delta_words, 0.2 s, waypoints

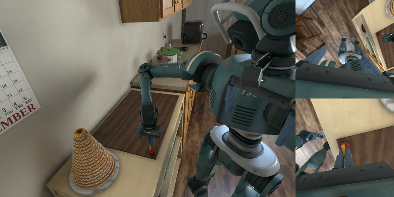R -30 636 581, 0 100 0, -94 0 35, 6. L 210 244 273, 0 100 0, -43 0 90, 110. Base. Camera 715, -4 53 85, 100 7 0

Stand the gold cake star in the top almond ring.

R left 35 up 71 near 10 tipright 1 L right 0 B500500500
